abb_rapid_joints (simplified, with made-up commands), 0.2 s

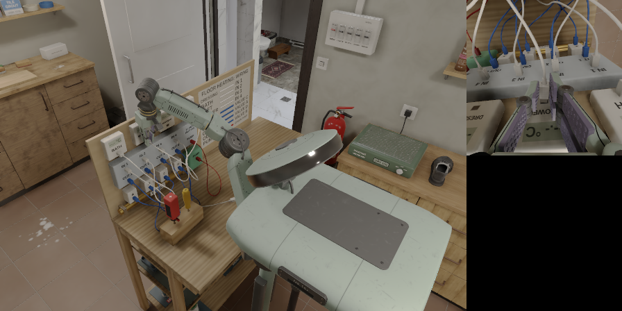R joints 42 122 -72 64 104 -107 37, 811 -39 1151, 24 -3 -97, 13 99 0, 15. Torso joints 593. Base. Camera -141 588 1919, 50 -61 -62, -77 -63 1
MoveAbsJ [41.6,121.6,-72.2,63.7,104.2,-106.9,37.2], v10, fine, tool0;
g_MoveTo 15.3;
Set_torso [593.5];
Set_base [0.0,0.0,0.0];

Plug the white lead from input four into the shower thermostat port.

MoveAbsJ [41.8,121.4,-71.9,63.8,104.0,-106.6,36.3], v10, fine, tool0;
g_MoveTo 0.4;
